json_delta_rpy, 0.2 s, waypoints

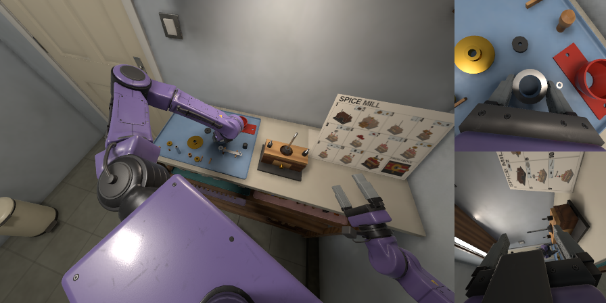R 490 -146 178, 67 74 0, 0 0 -100, 94. L 450 377 37, 19 46 -87, 93 -38 0, 65. Base. Head 40 58. Camera 104 45 658, 41 34 -85, 64 -77 0

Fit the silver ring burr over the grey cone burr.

{"right": {"position": {"x": -0.6, "y": -0.6, "z": 0.2}}, "left": {"position": {"x": 8.2, "y": -24.0, "z": 37.8}, "rotation": {"roll": 0.3, "pitch": -0.4, "yaw": -3.5}, "grip": 0.58}}
